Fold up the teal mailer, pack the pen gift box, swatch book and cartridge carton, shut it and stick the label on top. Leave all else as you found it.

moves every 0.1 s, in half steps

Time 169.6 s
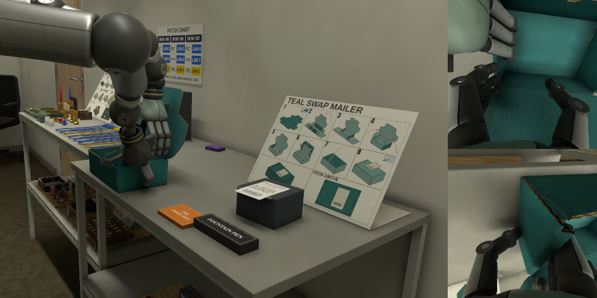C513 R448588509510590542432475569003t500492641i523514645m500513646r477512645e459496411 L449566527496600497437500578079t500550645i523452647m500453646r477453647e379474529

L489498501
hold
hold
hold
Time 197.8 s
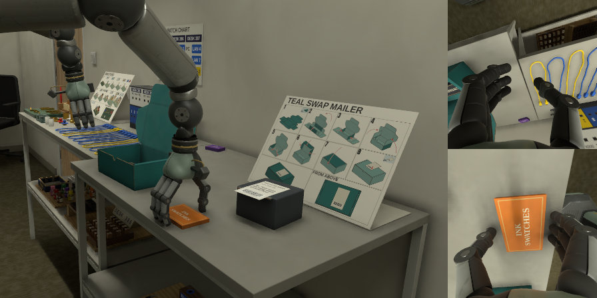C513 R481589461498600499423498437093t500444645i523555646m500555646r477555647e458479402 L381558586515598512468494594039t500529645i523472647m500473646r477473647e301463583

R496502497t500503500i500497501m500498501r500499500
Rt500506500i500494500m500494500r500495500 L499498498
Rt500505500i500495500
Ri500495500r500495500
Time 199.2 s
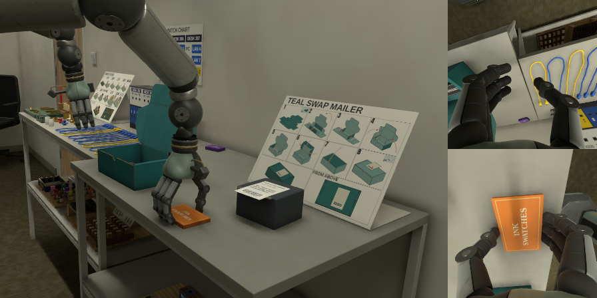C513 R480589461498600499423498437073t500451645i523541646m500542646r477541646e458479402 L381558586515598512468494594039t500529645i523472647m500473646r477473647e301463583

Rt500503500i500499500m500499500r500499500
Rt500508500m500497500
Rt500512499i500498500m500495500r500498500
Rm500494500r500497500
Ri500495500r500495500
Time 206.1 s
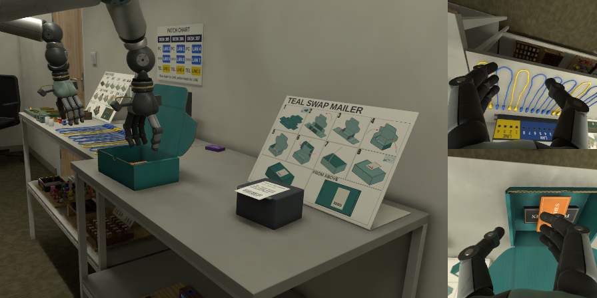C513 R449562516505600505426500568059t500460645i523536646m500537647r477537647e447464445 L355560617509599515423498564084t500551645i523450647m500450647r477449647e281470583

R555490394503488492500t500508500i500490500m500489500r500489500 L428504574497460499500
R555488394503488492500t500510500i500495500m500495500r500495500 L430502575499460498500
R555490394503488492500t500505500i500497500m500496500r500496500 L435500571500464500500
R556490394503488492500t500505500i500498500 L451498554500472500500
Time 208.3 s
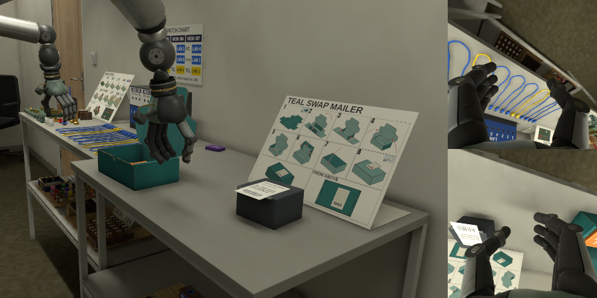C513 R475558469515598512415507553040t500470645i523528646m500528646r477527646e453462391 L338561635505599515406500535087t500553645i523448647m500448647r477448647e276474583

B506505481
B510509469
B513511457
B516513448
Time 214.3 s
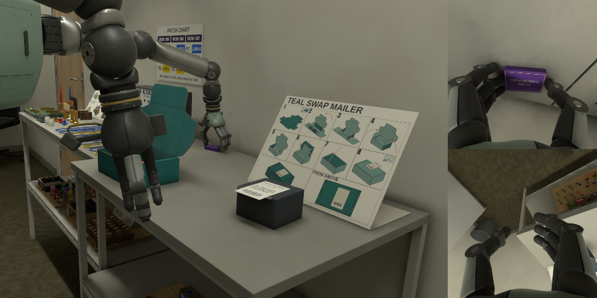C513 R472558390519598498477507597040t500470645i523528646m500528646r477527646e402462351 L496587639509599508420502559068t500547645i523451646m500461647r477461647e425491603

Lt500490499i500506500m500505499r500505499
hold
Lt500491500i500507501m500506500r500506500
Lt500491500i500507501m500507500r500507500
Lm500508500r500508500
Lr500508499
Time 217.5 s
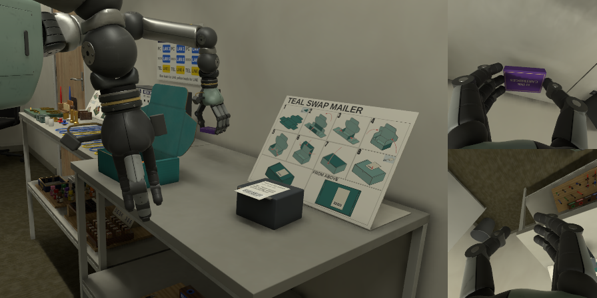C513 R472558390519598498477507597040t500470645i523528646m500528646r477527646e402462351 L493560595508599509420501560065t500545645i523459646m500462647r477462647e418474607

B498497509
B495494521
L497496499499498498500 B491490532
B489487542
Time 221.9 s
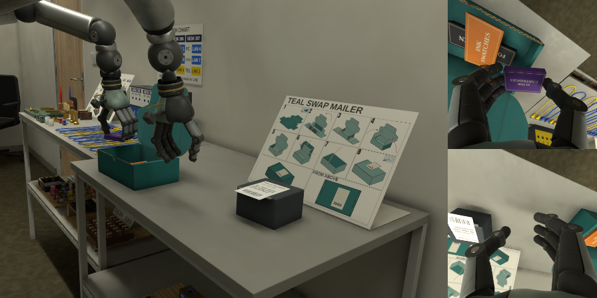C513 R478558473515598513412507547040t500470645i523528646m500528646r477527646e461462394 L421561553507599510412501547065t500545645i523459646m500462647r477462647e346466564

L586498421499522498500
L578498428501520497500
L561500443501516497500
L538500465500510500500
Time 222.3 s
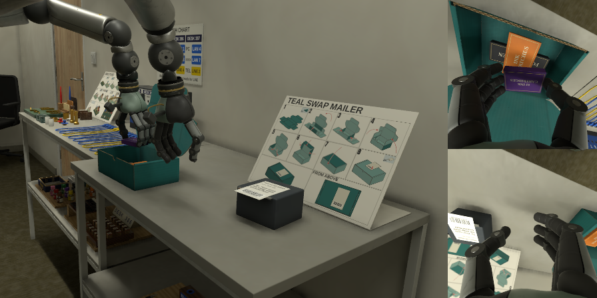C513 R478558473514598513412507547040t500470645i523528646m500528646r477527646e461462394 L436562539508599509419502558065t500545645i523459646m500462647r477462647e361467552

L517498485500506500500
hold
hold
L496498500499500498500
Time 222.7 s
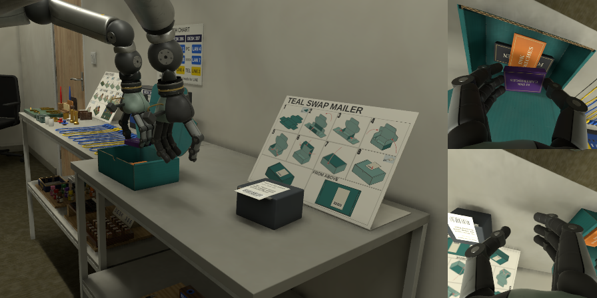C513 R478558473515598513412507547040t500470645i523528646m500528646r477527646e461462394 L438561538508599509420501560065t500545645i523459646m500462647r477462647e364468549

hold
L497504499
L496528500
L496554500
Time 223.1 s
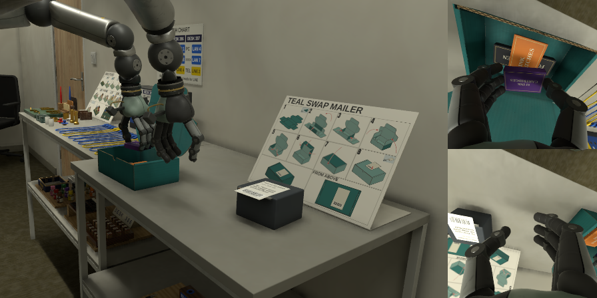C513 R478558473515598513412507547040t500470645i523528646m500528646r477527646e461462394 L438566537509599509420502560065t500545645i523459646m500462647r477462647e364469550

L496562500e513536496
L496556500e514532493
L496540500
L497526499t500493500m500505499r500505500
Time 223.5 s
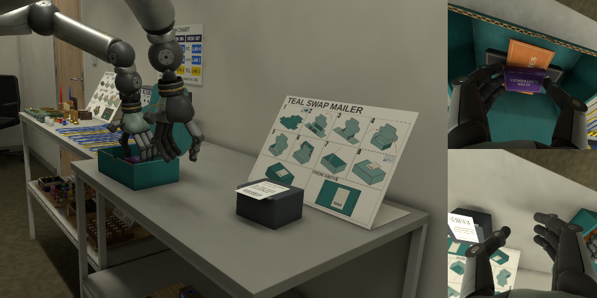C513 R478558473515598513412507547040t500470645i523528646m500528646r477527646e461462394 L438577537509599509420502560065t500545645i523459646m500462647r477462647e366476549

L496512500t500498500m500502500r500502500
Lt500501500m500499500r500499500
Li500499500
L498498501t500501500i500498500m500499500r500499500
Lt500501500m500499500r500499500
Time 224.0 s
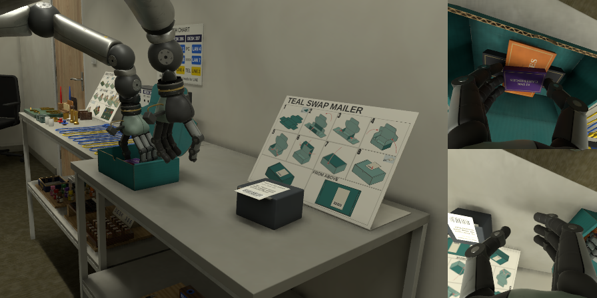C513 R478558473515598513412507547040t500470645i523528646m500528646r477527646e461462394 L438578538509599509420502560068t500546645i523458646m500460647r477460647e366477550

Lt500503500i500496500m500497500r500497500
Lt500505500i500496500m500496500r500496500
Lt500504500
Lt500501500m500495500r500495500
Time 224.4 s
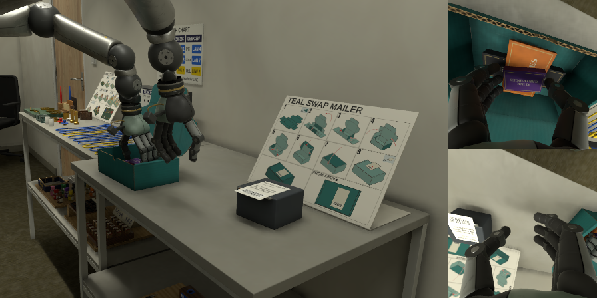C513 R478558473514598513412507547040t500470645i523528646m500528646r477527646e461462394 L438578538509599509420502560075t500550645i523455646m500457647r477457647e366477549

Lt500499500
Lt500498500
Li500499501
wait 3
L496498500
L494500501
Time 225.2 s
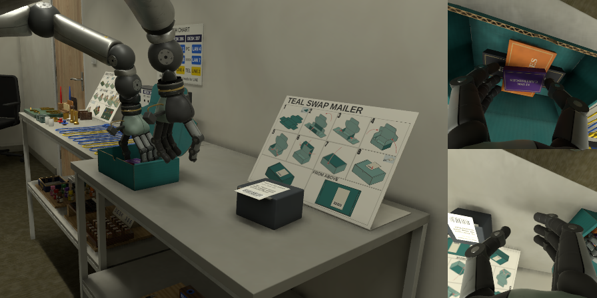C513 R478558473514598513412507547040t500470645i523528646m500528646r477527646e461462394 L438578538509599509420502560077t500549645i523453647m500454647r477454647e366477550

L492500502
hold
hold
hold
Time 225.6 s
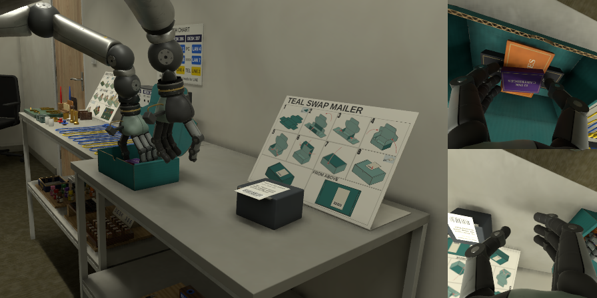C513 R478558473515598513412507547040t500470645i523528646m500528646r477527646e461462394 L437578538509599509420502560077t500549645i523453647m500454647r477454647e365477550

R492486524500490504500t500503499i500498500m500498500r500498500 L498468501
R488472551503478510500t500506499i500496500m500495500r500495500 L496438502t500498500i500501500m500501500r500502500
R481456579504468516500 L488416513499508498500t500495500i500505500m500505500r500505500
R481448597504458521500t500505500i500496500m500495500r500495500 L476412528497520499500t500491500i500508500m500508500r500508500
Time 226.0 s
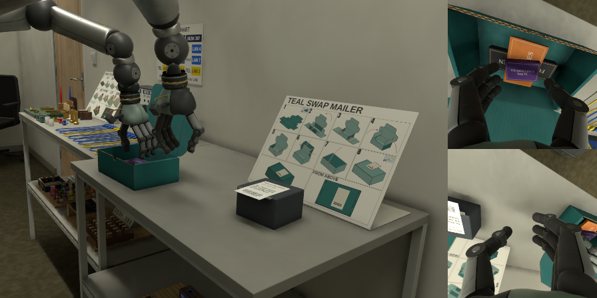C513 R476553483505599516406500535033t500474645i523525646m500525646r477524646e461460401 L437567539510599508421502562075t500547645i523454647m500455647r477455647e362471552

R483444609505450520500t500501500i500501500m500500501r500499500 L454418556494540496500t500489500i500511500m500511500r500511500e431442546
R489446608504444513500t500503500i500498500m500498500r500498500e480472608 L435438580492556493500t500490500i500512500m500512500r500512500
R503450604504436500500t500501500i500500501m500499500r500499500e470468618 L425446591492566493500t500489500i500512500m500512500r500512500
R518454598505426488500t500501500i500501500r500499500e458472622 L426448593492568493500t500489500i500512500m500512500r500512500
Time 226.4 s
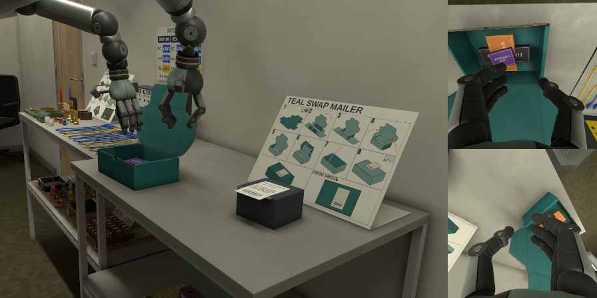C513 R475542506489598517401490494028t500476645i523524646m500523647r477522646e457454423 L425553554515599499450509586052t500537645i523467647m500467647r477468647e343459564

R531460589507418479500t500503500i500499500m500497500r500498500e455486616 L430446593492570493500t500488500i500512500m500511500r500511500
R538464580507418474500t500501500m500499500r500500501e457502606 L438444591495574494500t500489500i500506500m500506500r500505500
R533472562506434477500r500499500e466512584 L472442588504588494500t500494500i500505500m500505500r500504500
R524482539504454482500i500498500r500501500e476514559 L513444580514602493500t500499500i500502500m500502500r500501500
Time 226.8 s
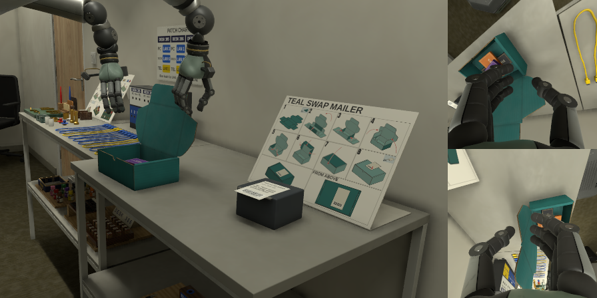C513 R482534524494599516419505441025t500478644i523523646m500521647r477521647e448452444 L413541573517598487504513599030t500525645i523476647m500477647r477477647e328453568

R515492517504476489500 L557448561525602492500t500496499i500504499m500504499r500504499e584488453
L581456540530592492500t500498500i500501500m500501500r500501500e599516453
L570472523526570494500i500501500r500501500e584520458
L547482514518546496500e560520468
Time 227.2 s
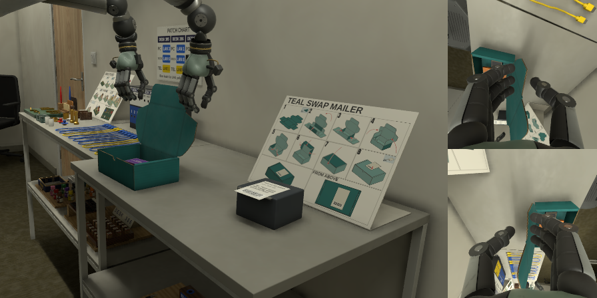C513 R484534526497598517426509433026t500478644i523522646m500521647r477521647e446453447 L427532584516599494564495576026t500523645i523479647m500479647r477479647e345452559

L520490508510526497500
L504496503
hold
hold
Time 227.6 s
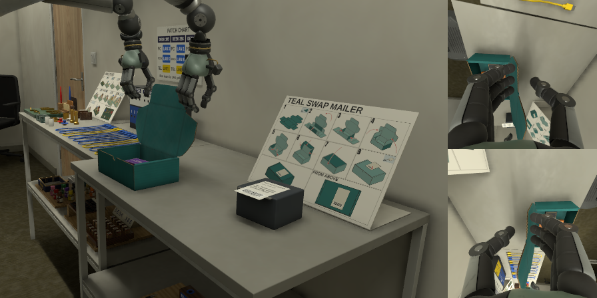C513 R484533526497598517426510433026t500478644i523522646m500521647r477522647e447453447 L430531586516599496573491568026t500523645i523479647m500479647r477479647e349453556

hold
hold
L497500495
R496500497
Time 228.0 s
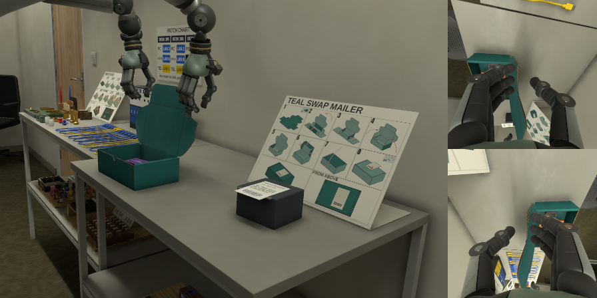C513 R484533526497598517426509433026t500478644i523522646m500521647r477522647e447453447 L430531585516599496573491568026t500523645i523479647m500479647r477479647e348453557

hold
hold
hold
R492518497 L497520490501500497500
R488540495t500501500i500499500m500498500r500498500 L496540484t500498500i500502500m500502500r500502500
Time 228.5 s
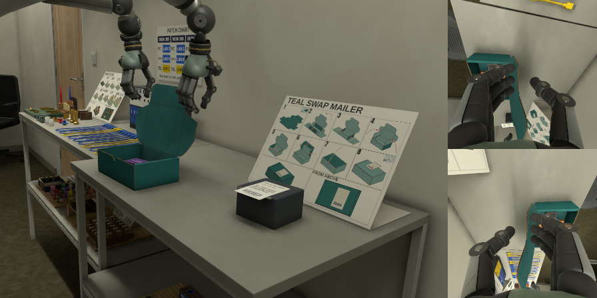C513 R484535526497598517426510433026t500478644i523522646m500521647r477522647e447453447 L430533585517598496573490568026t500523645i523479647m500479647r477479647e347454558

R486552494t500504500i500496500m500495500r500495500 L496552484t500495500i500505500m500505500r500505500
R487552496502500499500 L497552486r500505500
R487544496t500504500i500496500r500496500 L495546485t500494498i500503499m500503499r500503499
R489534496i500499500 L496534487t500499500i500501500m500502500r500501500
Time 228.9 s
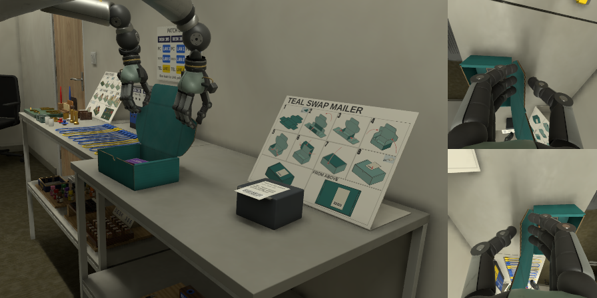C513 R481546526497598518426510433018t500481644i523518646m500517647r477517647e451458444 L430544582517598496573490568018t500518645i523483647m500483647r477483647e346459561

R492518497t500509497i500496499m500495498r500495498 L496518493t500496500i500504500m500504500r500504500
Rt500501500i500498500m500497500r500497500 Li500504500m500504500
R496498497t500503501i500496500m500495500r500496500 Lt500496500i500505500m500505500r500505500
Rt500501502i500497501r500497501 Lt500495500i500505500m500505500r500505500
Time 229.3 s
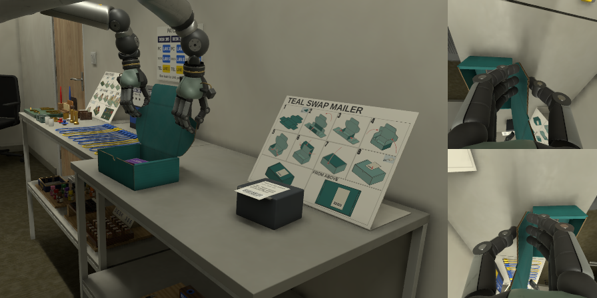C513 R480549525497598518426510433011t500485644i523515646m500513646r477514646e452460444 L430547581517598496572490568011t500515645i523487646m500487647r477486647e346460562

Rt500503501i500496500m500496500r500496500 Lt500495500i500505500m500505500r500505500
Rt500504500i500495500m500495500r500495500 Li500505500m500505500r500505500
Rt500505500i500495500r500495500 Lt500495500i500505500m500505500r500505500
Rt500505500i500495500m500495500r500495500 Lt500501500i500505500m500502500r500505500
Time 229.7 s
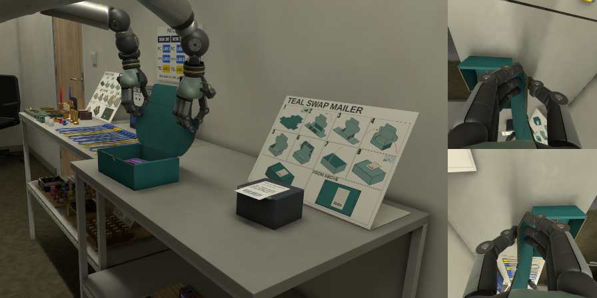C513 R480549525497598518426510433003t500488645i523511647m500509647r477509647e452460444 L430547581517598496572490568002t500511645i523492647m500492647r477492647e346460562

Rt500502500i500495500m500500499r500495500 Lt500495498i500502499m500503499r500502499
Rt500499500i500495500m500501500r500499500 Lt500487494i500505497m500506497r500505497
Rt500507497i500498499m500496499r500497499 Lt500479489i500508495m500510495r500508495
Rt500516492i500495497m500491497r500493496 Li500509496m500510495r500509496
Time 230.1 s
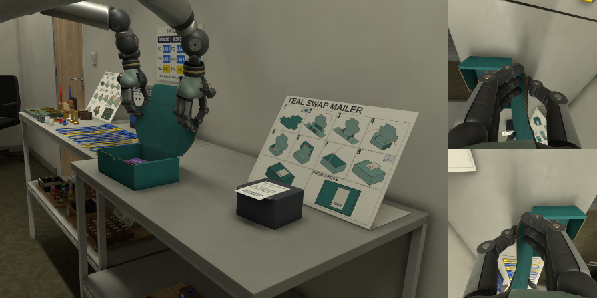C513 R480549525497598518426510433003t500488645i523507647m500509647r477507647e452459444 L430547581517598496573490568000t500510645i523494646m500493647r477493646e346460562

Rt500517492i500495497r500492496 Lt500480489i500510496m500511495r500510496
Rt500515493i500494497 Lt500481490
Li500509496
Rt500516492i500493497m500490496r500491496 Lr500509496
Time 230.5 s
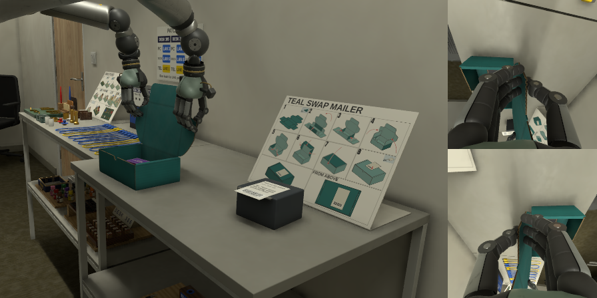C513 R480549525497598518426510433000t500491645i523507646m500507647r477507646e451459444 L430547581517598496573490568000t500509644i523494646m500493646r477494646e346460562

R499500498t500517492
R496500497500506500500 L497500495500496500500
R487498491494528501500 L491496487499472507500
R475496486488556504500t500518490i500492496m500489495r500489495 L483494475497444513500
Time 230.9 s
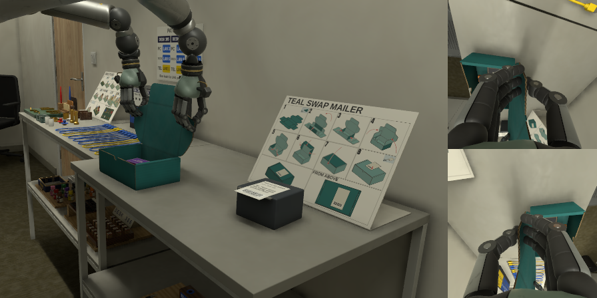C513 R479548524499599515418508444000t500491645i523506646m500507647r477507646e451459444 L429546580514599498563493578000t500509644i523494646m500493646r477494646e347460561

R462494483487582509500t500519490m500488495 L479494463495420512500
R451494482488600513500r500488495 L478494451491400509500
R444496486498608514500 L479498444487394502500e484518517
R441500489509608513500e527524460 L482502442485394492500e462522532
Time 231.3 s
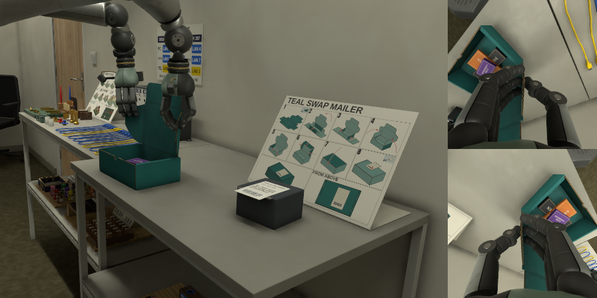C513 R469548521499599511401498513000t500492644i523505645m500507647r477507647e453462443 L424546571511599499496502600000t500508644i523495646m500493646r477494646e345462563

R445504492519600511500e534528443 L487506442486402480500e445532543
R446508496526592507500t500516492i500495498m500489495r500489495e535534436 L490510445489410474500e439538544
R450510498534584501500t500513494i500496499m500490496r500490496e531538437 L490512449495418467500e442536536
R455514496538570495500t500515493m500489495r500489495e523534448 L490516453502432463500m500512495r500510496e454534528
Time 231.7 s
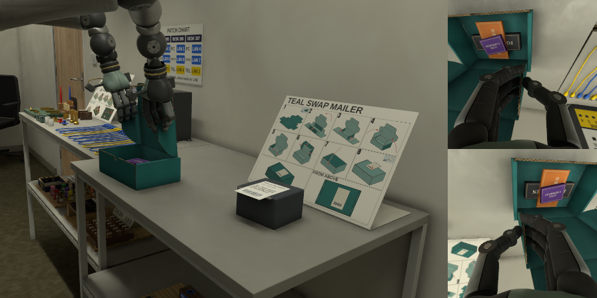C513 R458550521510595529429486569000t500492644i523506646m500507647r477507647e460468429 L423548560531595507439514578000t500508643i523495646m500493647r477493646e332468572

R462522487537544484500t500513493m500490495r500490495 L482524460513460462500
R467530479536520473500t500515492i500494497m500488494r500489494 L474532466523482462500
R470536475535506467500t500516492i500493497m500487494r500488494 L470538472530496462500
R471540474535502462500t500517491i500492497r500487494 L470542475532500462500
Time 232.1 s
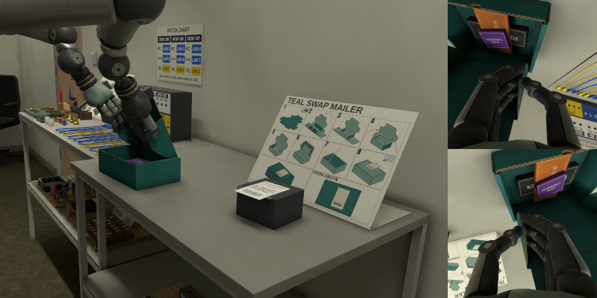C513 R451556517533580550435480574000t500493644i523506646m500507647r477507647e464475420 L419554554554579527435520573000t500507643i523495646m500493647r477493646e323475577

R476542479535500462500 L473546478533500463500
R478544482535498462500m500486493e510562484 L477548480533500463500e487560509
R484538486529500468500e506546486 L481540485528500470500
R489526487520502477500e500510500 L484528490521500479500t500484492i500508497m500513494r500511495
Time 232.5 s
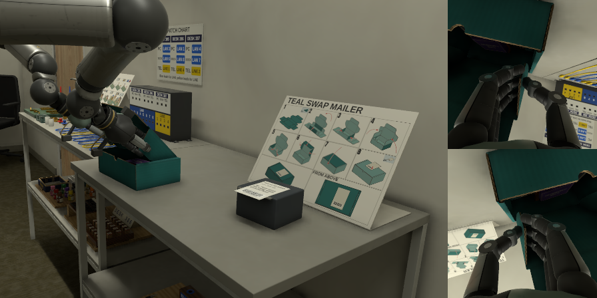C513 R448565514549557566430481569000t500493644i523506646m500507647r477506647e465486417 L415562550571557542439519577000t500507643i523495646m500493647r477493647e320487578

R496510491510502488500 L489512496511500490500e488508504
hold
hold
hold
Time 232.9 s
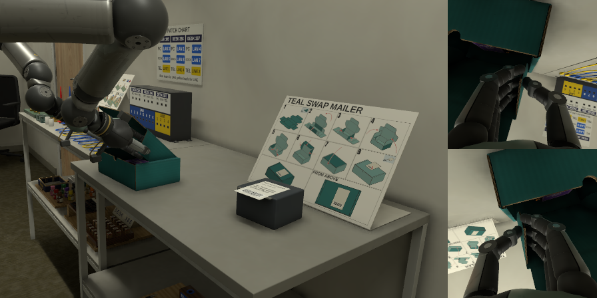C513 R447566513551554567430481569000t500493644i523505646m500507647r477507647e465485417 L414563550572554543440518578000t500507643i523495646m500493647r477493647e319488579

hold
hold
R499496503
Li500506497m500513493r500513493
hold
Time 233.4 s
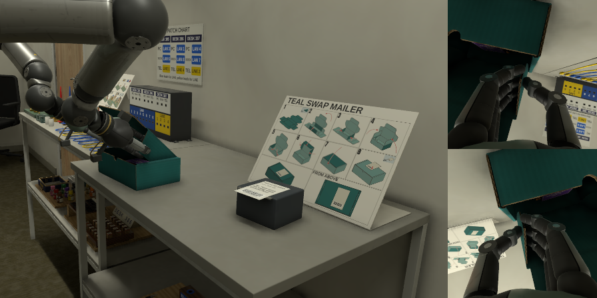C513 R447565514551554567430481569000t500493644i523506646m500507647r477506647e465485417 L414563550572554543440518578000t500507643i523495646m500493647r477493647e319488579

hold
R501498497498496496500t500512494i500495497m500489495r500490495
R502498495495492494500t500504498i500498499m500496498r500497498
R502496495492492493500t500499500i500501500m500501500r500501500
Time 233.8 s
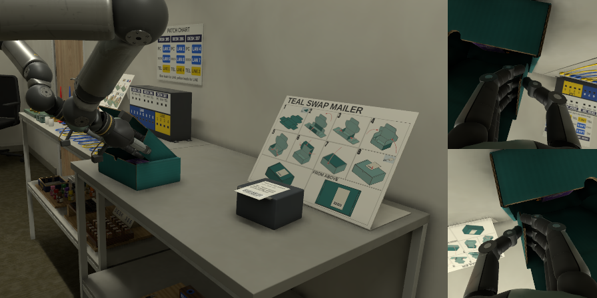C513 R448565513550554567427484567000t500492644i523506646m500508647r477507647e465483417 L414563550572554543440518578000t500507643i523495646m500493646r477493646e319488579

R499496494492492493500
R497496495i500501500m500501500
R493494495499498498500
R479486484t500499500i500502500m500502500r500502500
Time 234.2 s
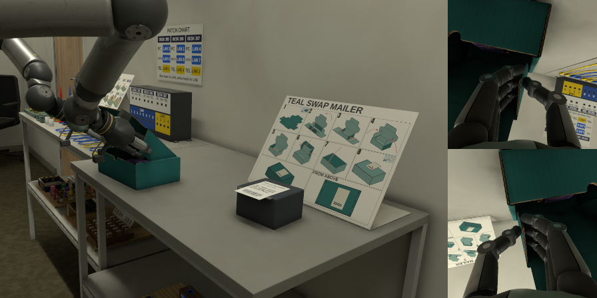C513 R448565512550555567424489565001t500490644i523507646m500509647r477508647e465482417 L414563550572554543440518578000t500507643i523495646m500493646r477493646e319488579

R467478470t500500499m500501500r500501500e501512488
R475474454t500496499i500505500m500505500r500505500e502502472
R492476444t500491499i500509500m500508499r500509499e502488445
R516484438497498499500t500487500i500512500m500510499r500511499e501484403
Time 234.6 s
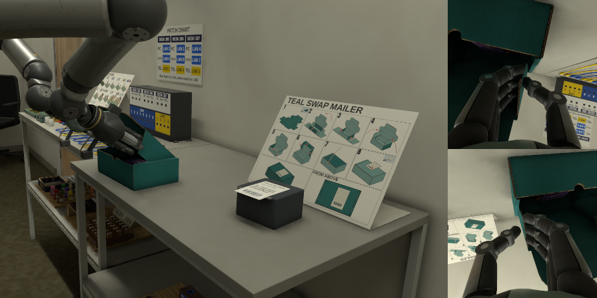C513 R444560503550555567424489565008t500487644i523511646m500513647r477513647e465482410 L414563550572554543440518578000t500507643i523495646m500493646r477493646e319488579

R532490439t500486501i500513501m500512500r500512500
R539488445497496499500t500487501i500513500m500512500r500512500
R530480467487484497500t500487500i500512500m500512500r500512500
R518474491475472495500t500487500i500512500m500512500r500512500
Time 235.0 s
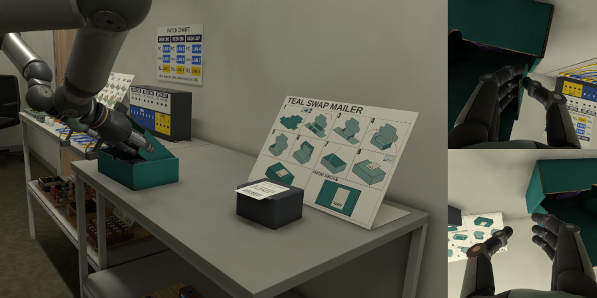C513 R451558493546558568421492560036t500472645i523526646m500526646r477526647e463479387 L414563550572554543440518578000t500507643i523495646m500493646r477494646e318488579

R513472500468468494500t500487500i500512500m500512500r500512500e491468482 Lt500485493i500507497m500514493
R515470504463462494500t500487500i500513500m500512500r500512500e493476490
R516464505456454493500t500487500i500513500m500513500r500512500e493456513
R513458512449446492500t500487500i500513500m500513500r500512500
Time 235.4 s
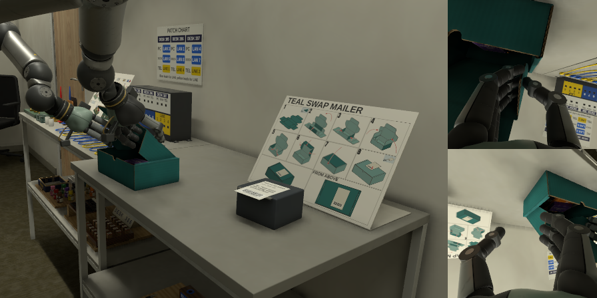C513 R454552493530573561407510534064t500458645i523540647m500540646r477540647e461471385 L414563550572554543440518578000t500508643i523495646m500493646r477493646e318488579

R506458517447444493500t500487500i500512500m500513500r500512500
R496466524451446496500t500487500i500512500m500512500r500512500 L498500501
R486472530453444499500t500487500i500512500m500512500r500512500
R477482534453444504500t500486500i500512500m500512500r500512500e483440614
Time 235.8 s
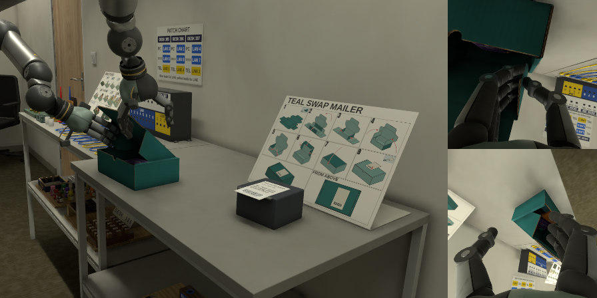C513 R454545498512591539402518487093t500444645i523555647m500555647r477554647e459457399 L414563550572554543440518578000t500508644i523495646m500493646r477493646e319488579

R470490538453446505500t500489500i500510500m500509500r500510500
R464492540456446506500i500506500m500506500
R459496543457446508500t500497500
R449500555463454507500
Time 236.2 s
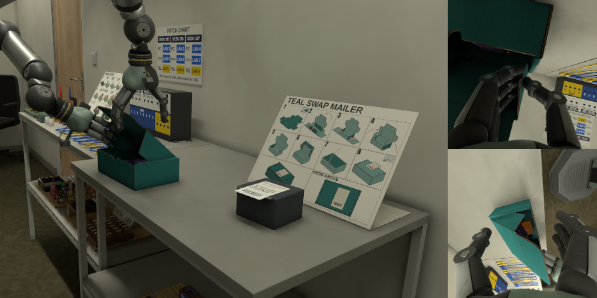C513 R447543505497600508416502445112t500434645i523564647m500564647r477564647e452447428 L414563550572554543440518578000t500508644i523495646m500493646r477493646e319488579

R436508568475470504500
R427516577486482503500
R428518576
R440516564e457514571
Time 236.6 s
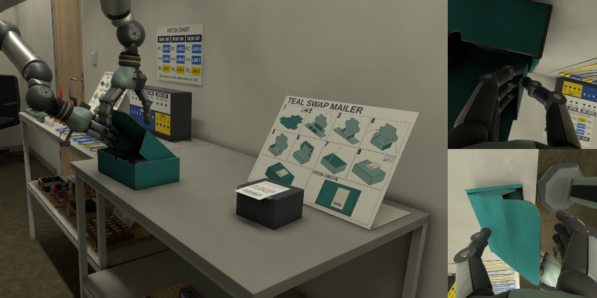C513 R433546521494600495426492434113t500434645i523564647m500564647r477564647e440449453 L414563550572554543440518578000t500508643i523495646m500493646r477493646e319488579

R455512545
R476506523
R490502507
hold
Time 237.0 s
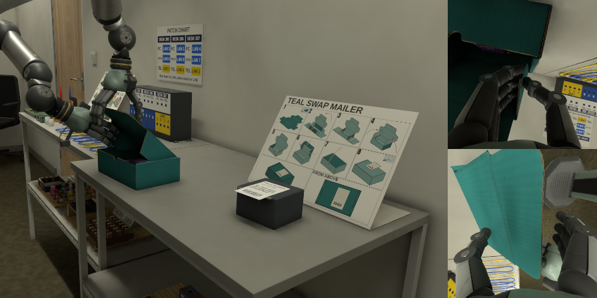C513 R426548528494600495426492434113t500434645i523564647m500564647r477564647e435450460 L414563550572554543440518578000t500508644i523495646m500493646r477493646e319488579

hold
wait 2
Lt500486493m500515492
R500498496
hold
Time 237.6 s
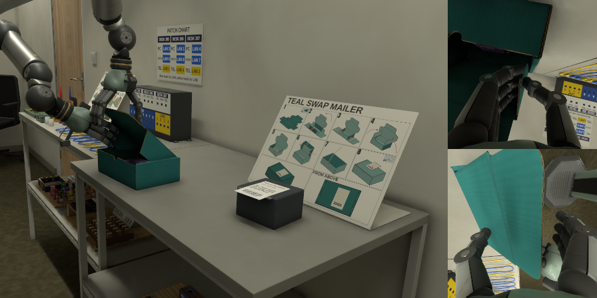C513 R426548528494600495426493434113t500434645i523564647m500564647r477564647e436450459 L414563550572554543440518578000t500508644i523495646m500493646r477493646e319488579

hold
R500502496 Lt500486494m500514493r500512495
R500510496500498500500 L496498496503500501500t500493497i500503499m500507497r500506498
R497520495500496500500 L491498496506502504500t500501500i500499500m500501500r500501500
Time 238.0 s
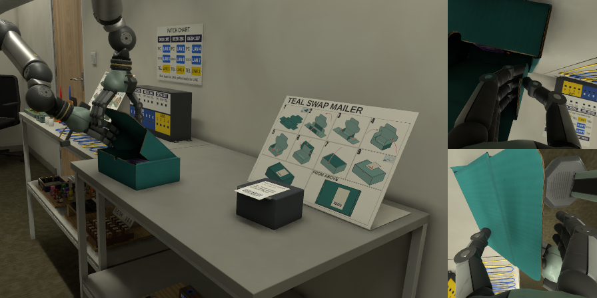C513 R426549528494600495426493433113t500434645i523564647m500564647r477564647e436451459 L414563550572554544440517578000t500508644i523495646m500493646r477493646e319488579

R497524495 L491498496508504507500m500499500r500499500
R497522495500496500500 L492498497508506507500
R498512496 L496496496t500500499i500499500m500499500r500499499
R498504496 L494494492501502502500t500499499i500500499m500500499r500501499
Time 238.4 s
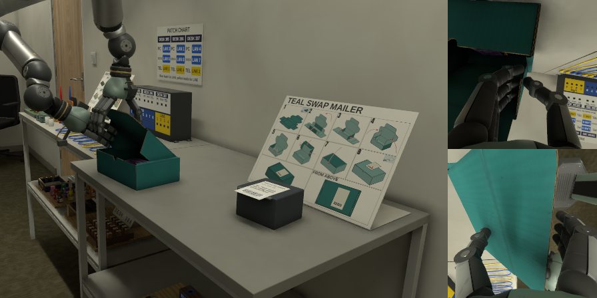C513 R426553528495600495428493431113t500433645i523564647m500564647r477564647e437453460 L412563550571555544442511581001t500510644i523494646m500491647r477491647e318488579

Rt500501500 L483486479t500502499i500497500m500497499r500497499
L469476469t500501500m500498500r500499500e508530498
L453472479t500505500i500494501m500495500r500495500e491524500
Rt500501500 L445476498t500509501i500491501m500492501r500493501e459506507
